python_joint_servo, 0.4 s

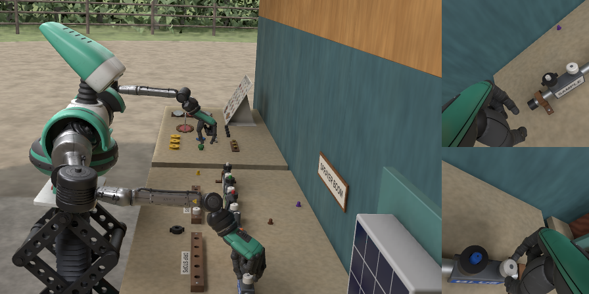R joints 52 81 -54 92 61 -53 41, 528 -512 935, 2 0 -100, 92 -39 1, 16, tips 13 25 123, 16 66 125, 7 45 62, -10 43 56, -22 42 51. L joints 66 100 -61 113 84 -53 18, 450 448 1026, 0 1 -100, -100 0 0, 12, tips 15 -28 125, 15 -66 126, 7 -44 74, -10 -40 66, -22 -39 60. Torso joints 279. Base. Camera 355 -1710 1632, 7 96 -28, 100 -6 4
right.servo_j([0.911, 1.419, -0.939, 1.600, 1.059, -0.917, 0.709])
right.gripper.move(0.016)
right.move_thumb(0.013, 0.025, 0.123)
right.move_index(0.016, 0.066, 0.125)
right.move_middle(0.007, 0.045, 0.062)
right.move_ring(-0.010, 0.043, 0.056)
right.move_little(-0.022, 0.042, 0.051)
left.servo_j([1.157, 1.749, -1.061, 1.974, 1.466, -0.924, 0.306])
left.gripper.move(0.012)
left.move_thumb(0.015, -0.028, 0.125)
left.move_index(0.015, -0.066, 0.126)
left.move_middle(0.007, -0.044, 0.074)
left.move_ring(-0.010, -0.040, 0.066)
left.move_little(-0.022, -0.039, 0.060)
torso.move(0.279)
base.move(0.000, 0.000, 0.000)

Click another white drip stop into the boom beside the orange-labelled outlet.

right.servo_j([0.967, 1.461, -0.879, 1.688, 1.120, -1.030, 0.671])
right.gripper.move(0.023)
right.move_thumb(0.014, 0.020, 0.125)
right.move_index(0.015, 0.073, 0.126)
right.move_middle(0.007, 0.044, 0.072)
right.move_ring(-0.010, 0.041, 0.063)
right.move_little(-0.021, 0.039, 0.055)
left.gripper.move(0.013)
left.move_little(-0.021, -0.039, 0.060)
